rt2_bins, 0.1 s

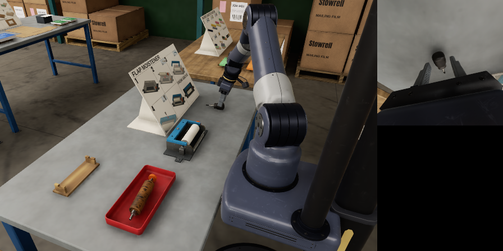R 358 -506 47, 22 -1 -98, -3 100 -2, 50. Base. Camera 47 678 684, 32 -78 -54, -92 -38 1

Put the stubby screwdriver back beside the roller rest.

0 129 128 130 128 141 127 116 128 128 128
